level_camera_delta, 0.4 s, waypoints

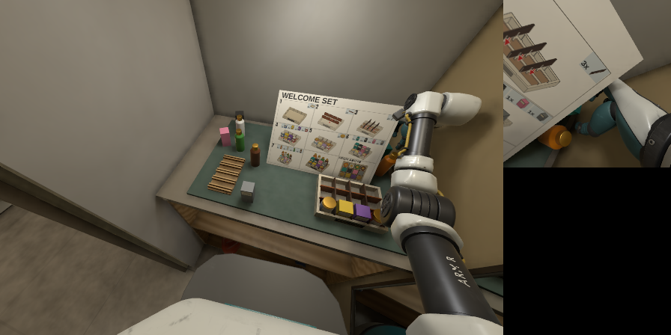R 551 450 486, 14 99 -4, 20 1 98, 56, tips 15 11 125, 24 82 126, 6 82 125, -10 40 66, -22 39 59. Base. Camera 594, -1 78 62, 100 1 0

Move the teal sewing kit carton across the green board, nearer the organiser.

R505523522500487494499t500500500m500500500r500500500l500500499 B500500500
